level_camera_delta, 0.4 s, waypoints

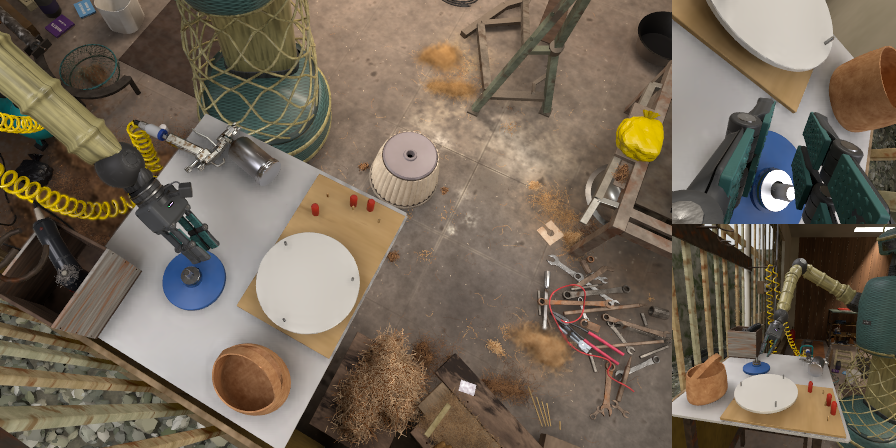R -286 941 299, 54 67 -51, -29 -42 -86, 27. Base. Camera 1054, 0 94 35, 100 0 0

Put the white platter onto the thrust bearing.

R523501510482470508500
